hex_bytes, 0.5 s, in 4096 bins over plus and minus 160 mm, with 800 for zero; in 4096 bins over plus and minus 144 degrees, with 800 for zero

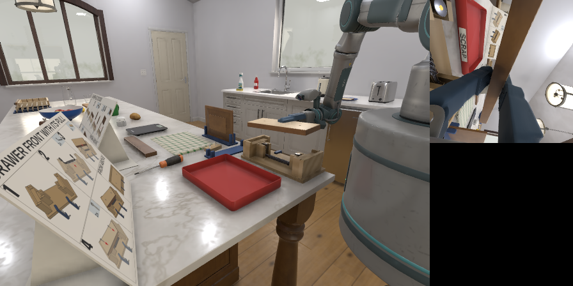R 255 205 822, -90 3 -43, -5 -100 4, 18. Base. Camera 374, -1 33 95, 100 2 0

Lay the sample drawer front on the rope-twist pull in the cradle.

80E68B7F47E07E87E5FFF800800800
